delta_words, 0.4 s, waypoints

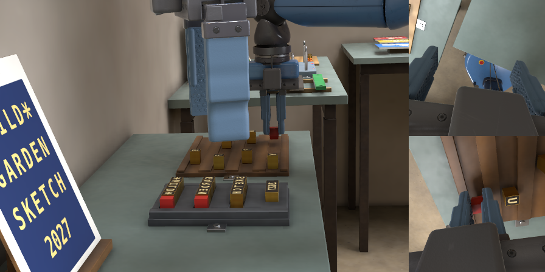R 118 265 1233, 0 100 0, -99 0 12, 16. L 5 97 521, 0 100 0, -14 0 99, 94. Base. Camera 1125, -1 22 98, 100 5 0

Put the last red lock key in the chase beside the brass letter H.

R left 12 up 36 near 49 tipaway 0 close 16 L right 0 B500500500
